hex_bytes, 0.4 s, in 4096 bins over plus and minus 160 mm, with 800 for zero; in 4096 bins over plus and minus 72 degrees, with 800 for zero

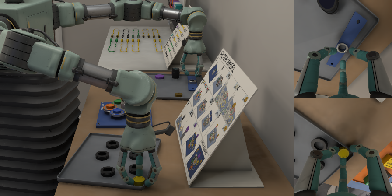R -17 552 954, 0 100 1, -5 1 -100, 30, tips 0 -21 147, 25 14 147, -18 11 147. L 209 515 1795, 0 100 0, 56 0 83, 37, tips 0 27 147, 23 -13 146, -22 -13 146. Base. Camera 573, 0 33 94, 100 -1 0

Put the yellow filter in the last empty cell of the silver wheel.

7DE7A0754800800800F418008547D379E7C57D58617C97D3800800800800800800BD9800800800800800800800800800800800800
